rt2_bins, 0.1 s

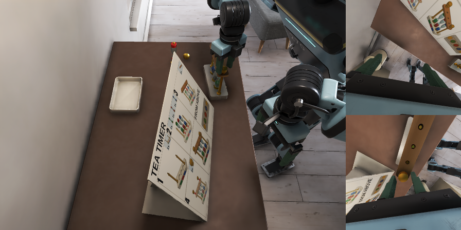R 459 1 161, 0 0 -100, -96 -30 0, 40. L 494 337 207, 0 0 -100, 0 -100 0, 110. Base. Camera 847 589 809, -19 -56 -80, -94 33 -1

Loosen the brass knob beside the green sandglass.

0 128 128 126 128 128 128 163 128 128 128 128 128 128 0 128 128 128
